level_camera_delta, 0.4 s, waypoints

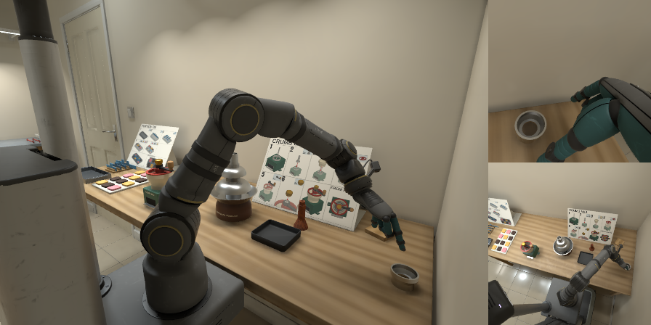R 335 313 511, 36 93 5, 11 1 -99, 58, tips 12 -9 104, 13 87 105, 5 36 62. Base. Camera 1301, 0 26 97, 100 1 0

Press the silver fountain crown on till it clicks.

R513543487498508501501t500501500i499500500m500500499
